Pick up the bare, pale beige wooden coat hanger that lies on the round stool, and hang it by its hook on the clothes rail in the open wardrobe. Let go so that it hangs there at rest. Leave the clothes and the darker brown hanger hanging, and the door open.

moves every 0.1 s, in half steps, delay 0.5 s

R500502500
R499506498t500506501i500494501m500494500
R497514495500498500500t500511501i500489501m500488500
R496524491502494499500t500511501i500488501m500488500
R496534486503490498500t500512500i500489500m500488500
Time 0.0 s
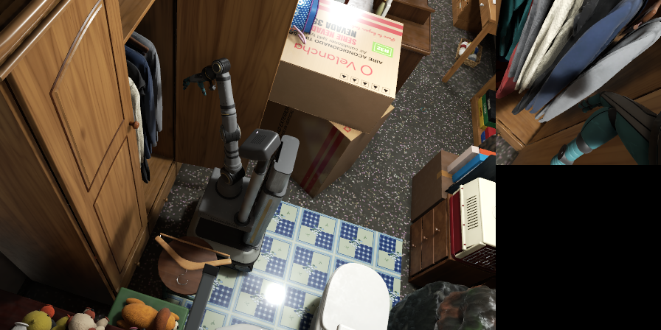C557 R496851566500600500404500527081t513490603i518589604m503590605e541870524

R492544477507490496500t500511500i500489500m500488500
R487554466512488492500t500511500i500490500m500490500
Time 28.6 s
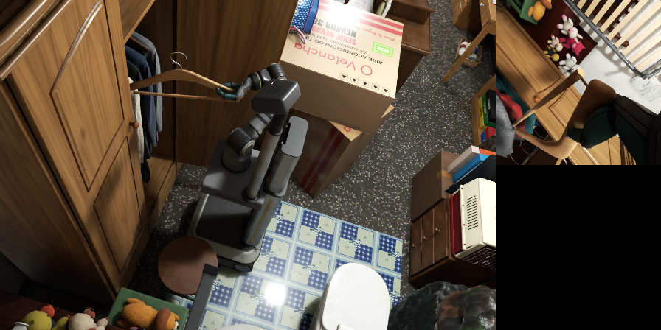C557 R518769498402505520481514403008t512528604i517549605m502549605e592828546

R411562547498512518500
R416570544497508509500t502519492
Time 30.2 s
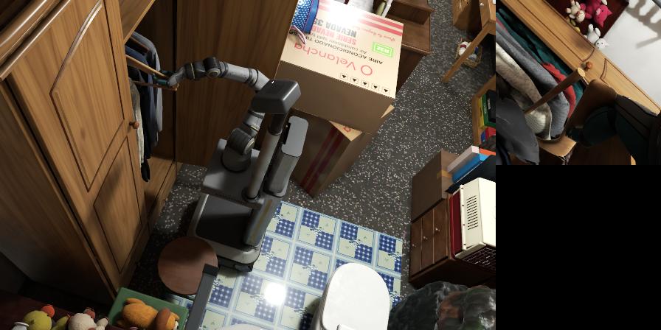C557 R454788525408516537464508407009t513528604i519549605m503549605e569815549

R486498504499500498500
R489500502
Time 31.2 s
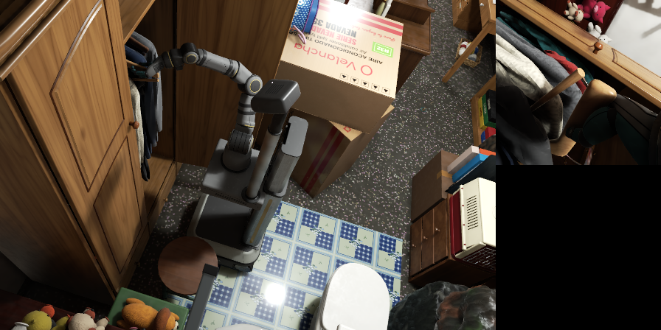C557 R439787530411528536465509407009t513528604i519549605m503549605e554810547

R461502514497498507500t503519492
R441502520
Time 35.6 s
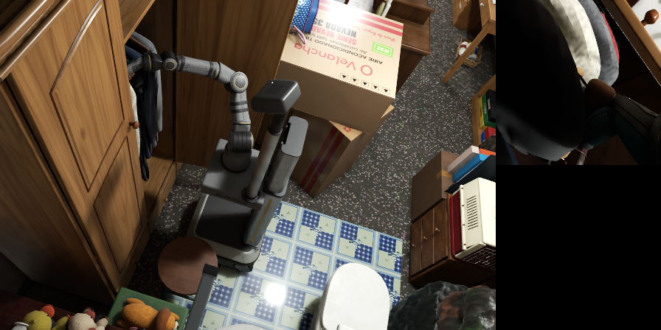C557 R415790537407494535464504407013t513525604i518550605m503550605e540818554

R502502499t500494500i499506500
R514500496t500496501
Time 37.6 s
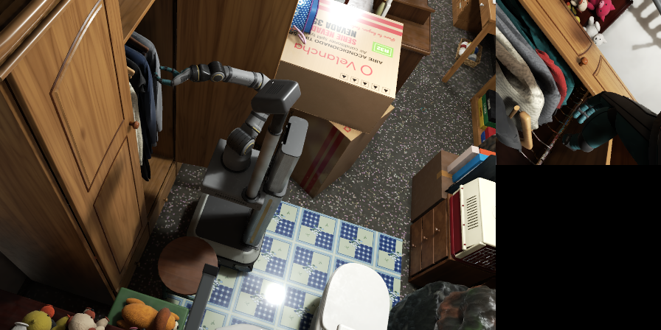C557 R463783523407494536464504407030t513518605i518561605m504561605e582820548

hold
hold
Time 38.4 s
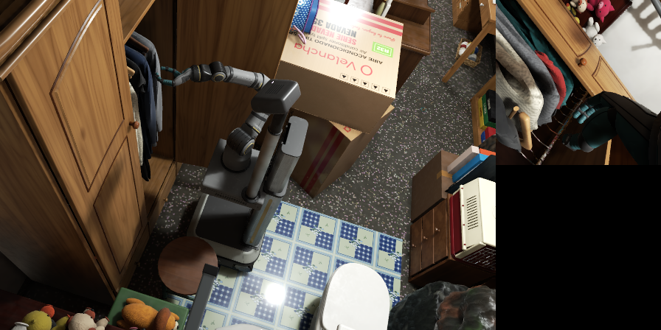C557 R463783523407494535464504407030t513518605i518561605m504561605e582821548

done
